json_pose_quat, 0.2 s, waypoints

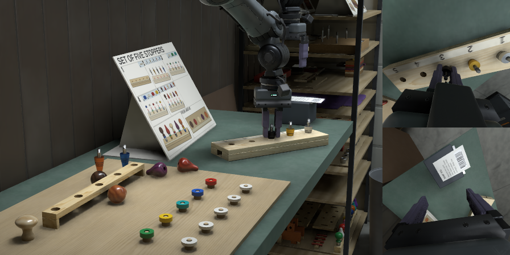R 359 -330 201, 0 0 -100, -96 26 0, 94. L 305 -12 49, 0 0 -100, -89 -45 0, 22. Base. Camera -185 1489 439, 43 -87 -23, -90 -44 -1
{"right": {"position": [0.359, -0.330, 0.201], "rotation": [0.001, 0.606, -0.795, 0.000], "gripper": 0.094}, "left": {"position": [0.305, -0.012, 0.049], "rotation": [0.001, -0.851, 0.525, 0.000], "gripper": 0.022}, "base": [0.000, 0.000, 0.000]}

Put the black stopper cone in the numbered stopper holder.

{"right": {"position": [0.359, -0.330, 0.202]}, "left": {"position": [0.305, -0.012, 0.048], "gripper": 0.034}}
